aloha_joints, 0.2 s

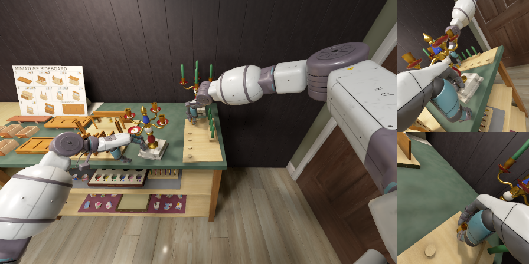R joints 127 44 -121 81 71 -37 51, 913 -311 39, 0 0 -100, 100 3 0, 15, tips 22 41 153, 33 76 155, 9 76 154. L joints 65 28 -31 94 79 -65 -41, 770 41 43, 13 -34 -93, -30 88 -36, 61, tips 22 -17 153, 30 -99 154, 6 -99 154. Torso joints 418. Base. Head -24 40. Camera 218 -35 561, 70 -32 -64, -41 -91 0
[1.141, 0.497, -0.544, 1.639, 1.384, -1.134, -0.724, 0.51, 0.022, -0.017, 0.153, 0.030, -0.099, 0.154, 0.006, -0.099, 0.154, 2.216, 0.774, -2.117, 1.407, 1.231, -0.647, 0.882, 0.12, 0.022, 0.041, 0.153, 0.033, 0.076, 0.155, 0.009, 0.076, 0.154, 0.418, 0.000, 0.000, 0.000, -0.422, 0.690]

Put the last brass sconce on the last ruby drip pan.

[1.149, 0.493, -0.566, 1.619, 1.368, -1.153, -0.713, 0.48, 0.022, -0.017, 0.153, 0.030, -0.099, 0.154, 0.007, -0.091, 0.155, 2.236, 0.777, -2.112, 1.414, 1.251, -0.666, 0.866, 0.00, 0.022, 0.051, 0.151, 0.033, 0.071, 0.153, 0.009, 0.071, 0.152, 0.418, 0.000, 0.000, 0.000, -0.422, 0.690]
